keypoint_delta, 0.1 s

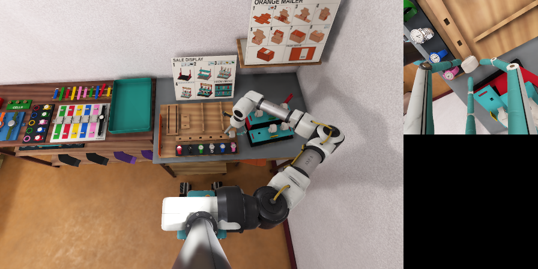R 190 1061 429, 0 100 0, 84 0 54, 53, tips 0 -33 200, 28 16 200, -29 16 200. Base. Camera 1155, 0 93 36, 100 0 0

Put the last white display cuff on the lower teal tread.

R500528500496499498504499503t500500500i500499500m500500500 B500500500
